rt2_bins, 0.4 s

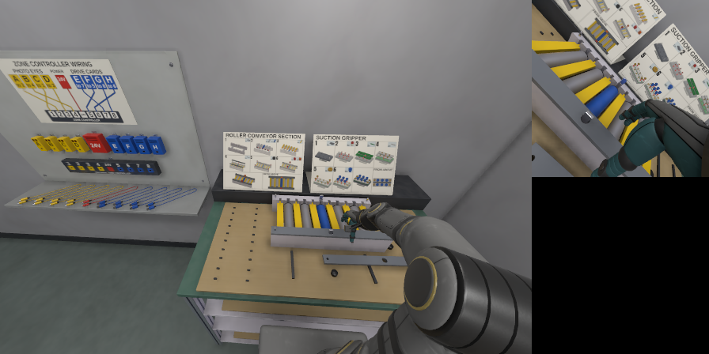R 460 -118 157, -1 -1 -100, 100 1 -1, 78, tips 12 -6 104, 18 85 105, 3 85 106. Base. Camera 26 164 714, 80 5 -60, 6 -100 0

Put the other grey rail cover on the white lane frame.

0 103 64 125 128 126 130 0 128 128 128 128 130 127 128 128 128 128 128 128
